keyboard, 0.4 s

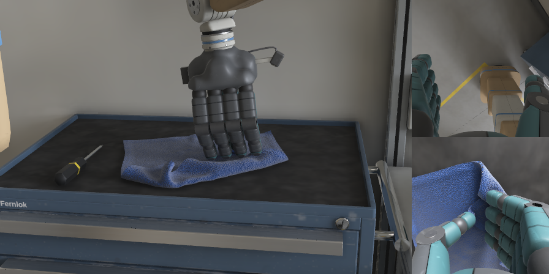R 43 365 1052, 13 99 -9, -16 -7 -98, 17, tips 0 -23 180, 43 20 184, 14 20 184, -14 20 184, -43 20 184. L -932 310 862, 0 100 0, 83 0 57, 156, tips 0 97 180, 43 -93 183, 14 -93 183, -14 -93 183, -43 -93 183. Camera 407, -1 32 95, 100 3 0

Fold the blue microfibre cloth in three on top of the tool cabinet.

R> a3 f2 w5 k2 e8 j2 z17 thumb 0 -9 0 index 0 8 0 middle 0 8 0 ring 0 8 0 little 0 8 0
